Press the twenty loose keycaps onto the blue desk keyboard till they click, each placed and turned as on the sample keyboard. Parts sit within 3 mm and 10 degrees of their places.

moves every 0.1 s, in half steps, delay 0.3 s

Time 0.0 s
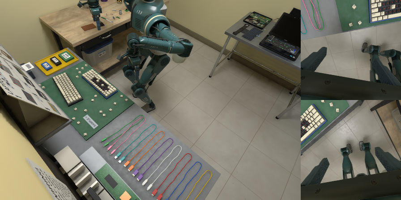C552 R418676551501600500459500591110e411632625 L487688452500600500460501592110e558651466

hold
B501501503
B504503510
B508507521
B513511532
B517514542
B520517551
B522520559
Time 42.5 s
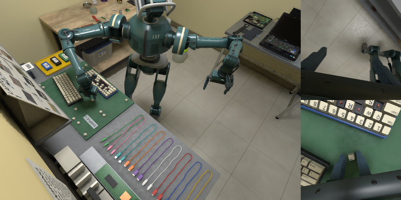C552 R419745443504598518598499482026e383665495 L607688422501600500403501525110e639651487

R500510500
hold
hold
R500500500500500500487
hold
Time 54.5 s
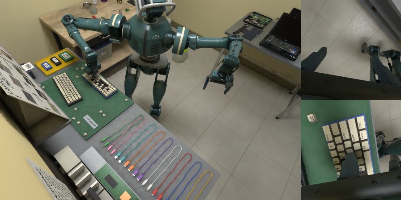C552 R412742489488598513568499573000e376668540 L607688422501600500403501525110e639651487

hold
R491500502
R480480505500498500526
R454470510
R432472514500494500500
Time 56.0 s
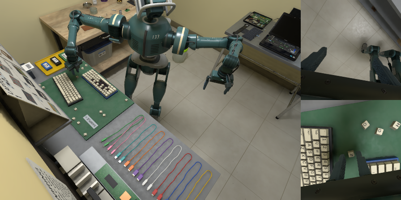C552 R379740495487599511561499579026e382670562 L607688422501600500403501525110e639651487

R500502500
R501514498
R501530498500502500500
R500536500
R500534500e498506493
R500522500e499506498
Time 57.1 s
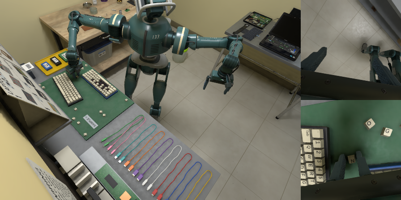C552 R378749495487598511561499579026e381671560 L607688422501600500403501525110e639651487

hold
R500500500
hold
R500500500500500500495
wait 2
R504484499500504500500
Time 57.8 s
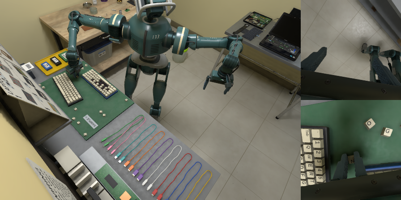C552 R378749495487598511561499579016e381671560 L607688422501600500403501525110e639651487

R511468497500512500500
R531456492500534500500
R551452488500558500500
R571456483500576500500
R587466481501584498500
R595478480501588498500
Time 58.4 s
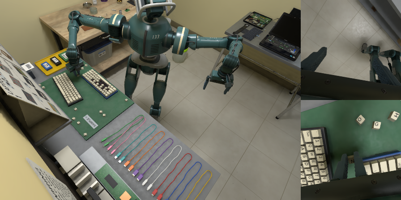C552 R382742494489598513574500568015e381671560 L607688422501600500403501525110e639651487

R596486478500590500500
R598494478500590500500
R598498478501588498500
R592506478501584498500
R583512480500578500500
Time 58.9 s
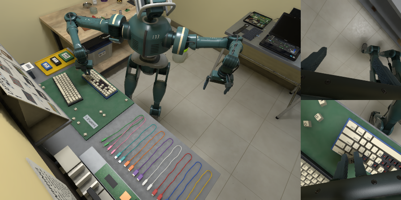C552 R405735489501598518600500497015e378668549 L607688422501600500403501525110e639651487

R560518486500562500500e497492462
R538520492498542499500e499494475 Le500500500
R518516497499524498500
hold
R500500500
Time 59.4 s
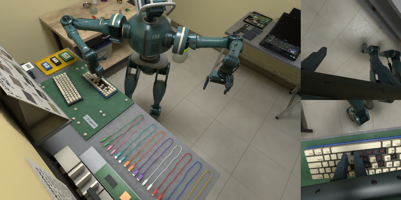C552 R426738485512598515577500437015e375666536 L607688422501600500403501525110e639651487

hold
hold
R498508499501500502500
R498514499
R500514500
R500510500
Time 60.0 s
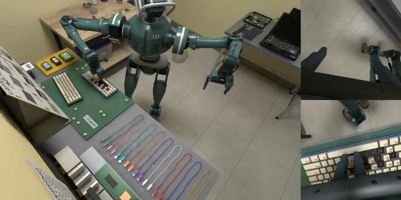C552 R427739484513598513573499432015e375666535 L607688422501600500403501525110e639651487

hold
R501502498499498502510
R500502500499498502506
R500500500500500500500
hold
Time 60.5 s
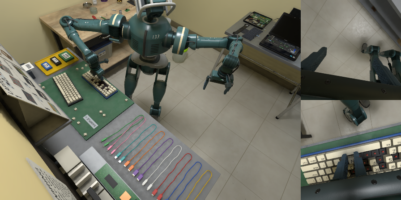C552 R427742484512598514573500432016e375666533 L607688422501600500403501525110e639651487

hold
hold
R500496500
R501492502499500498479
hold
hold
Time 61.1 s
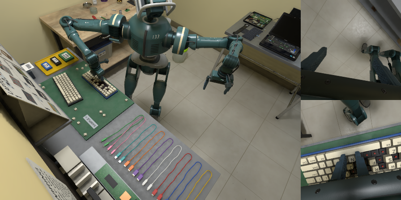C552 R427742484512598514573501432021e375666533 L607688422501600500403501525110e639651487

hold
hold
hold
hold
R500506500
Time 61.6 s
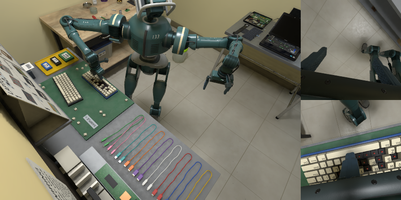C552 R427741484513598513573499432000e375666534 L607688422501600500403501525110e639651487

R500514500
R500518500
R500520500
R500522500
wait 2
R493500488
